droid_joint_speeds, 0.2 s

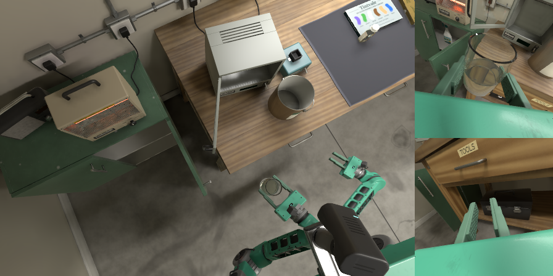R joints 68 -22 32 70 131 -129 126, 336 -440 224, 81 59 -5, 59 -81 0, 26. L joints -69 -1 12 127 53 130 -3, 337 3 512, 88 38 -28, 39 -92 0, 67. Torso joints 266. Base. Camera 427 225 1435, 17 -6 -98, -33 -94 0

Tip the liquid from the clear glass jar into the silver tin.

[0.02, 0.00, 0.00, 0.00, 0.01, -0.02, 0.01, 0.75, -0.01, 0.00, 0.00, 0.00, -0.02, 0.02, -0.01, 0.43, 0.000, -0.017, -0.087, 0.06]
